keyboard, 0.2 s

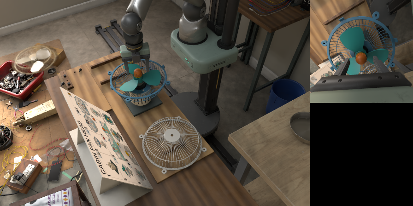R -106 772 855, 1 100 0, 99 -1 14, 72. Base. Camera 1797, -3 76 65, 100 4 0

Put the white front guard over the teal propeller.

> d9 r11 s16 k2 q5 l4 z5
